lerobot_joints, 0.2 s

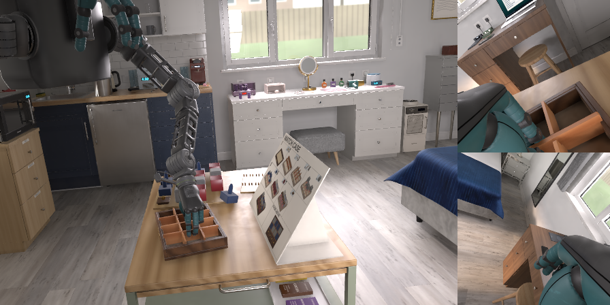R joints 77 67 -49 89 -108 83 -163, 598 -448 606, 0 0 -100, 100 0 0, 96, tips 15 -12 123, 21 106 124, 4 106 125, -13 107 122. L joints 42 18 -94 74 13 -28 51, 455 -45 44, 3 -7 -100, -73 68 -7, 0, tips 15 -37 125, 24 -52 126, 7 -54 125, -10 -43 55. Torso joints 568. Base. Camera 1032 -936 590, -42 87 -28, 91 41 -7
{"right_j1.pos": 76.7, "right_j2.pos": 66.6, "right_j3.pos": -49.0, "right_j4.pos": 89.4, "right_j5.pos": -107.7, "right_j6.pos": 83.3, "right_j7.pos": -163.1, "right_grip.pos": 100, "right_thumb_x.pos": 15.0, "right_thumb_y.pos": -12.0, "right_thumb_z.pos": 123.1, "right_index_x.pos": 21.1, "right_index_y.pos": 105.6, "right_index_z.pos": 124.2, "right_middle_x.pos": 4.0, "right_middle_y.pos": 106.3, "right_middle_z.pos": 125.3, "right_ring_x.pos": -12.5, "right_ring_y.pos": 106.7, "right_ring_z.pos": 121.6, "left_j1.pos": 42.0, "left_j2.pos": 18.4, "left_j3.pos": -94.2, "left_j4.pos": 73.8, "left_j5.pos": 13.2, "left_j6.pos": -27.6, "left_j7.pos": 51.2, "left_grip.pos": 0, "left_thumb_x.pos": 14.8, "left_thumb_y.pos": -37.3, "left_thumb_z.pos": 124.6, "left_index_x.pos": 23.6, "left_index_y.pos": -51.6, "left_index_z.pos": 126.0, "left_middle_x.pos": 6.5, "left_middle_y.pos": -53.9, "left_middle_z.pos": 124.8, "left_ring_x.pos": -9.9, "left_ring_y.pos": -43.4, "left_ring_z.pos": 55.5, "t1.pos": 568.0, "forward.pos": 0.0, "left.pos": 0.0, "turn_left.pos": 0.0}

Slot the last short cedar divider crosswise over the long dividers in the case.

{"right_j1.pos": 76.7, "right_j2.pos": 66.6, "right_j3.pos": -49.0, "right_j4.pos": 89.4, "right_j5.pos": -107.7, "right_j6.pos": 83.3, "right_j7.pos": -163.1, "right_grip.pos": 100, "right_thumb_x.pos": 14.9, "right_thumb_y.pos": -12.0, "right_thumb_z.pos": 123.1, "right_index_x.pos": 21.1, "right_index_y.pos": 105.6, "right_index_z.pos": 124.3, "right_middle_x.pos": 3.9, "right_middle_y.pos": 106.3, "right_middle_z.pos": 125.3, "right_ring_x.pos": -12.6, "right_ring_y.pos": 106.7, "right_ring_z.pos": 121.6, "left_j1.pos": 42.0, "left_j2.pos": 18.3, "left_j3.pos": -94.1, "left_j4.pos": 73.8, "left_j5.pos": 13.1, "left_j6.pos": -27.6, "left_j7.pos": 51.2, "left_grip.pos": 0, "left_thumb_x.pos": 15.3, "left_thumb_y.pos": -40.8, "left_thumb_z.pos": 123.6, "left_index_x.pos": 23.6, "left_index_y.pos": -51.6, "left_index_z.pos": 126.0, "left_middle_x.pos": 6.0, "left_middle_y.pos": -51.9, "left_middle_z.pos": 124.3, "left_ring_x.pos": -9.9, "left_ring_y.pos": -43.4, "left_ring_z.pos": 55.4, "t1.pos": 568.0, "forward.pos": -0.1, "left.pos": -0.1, "turn_left.pos": 0.0}
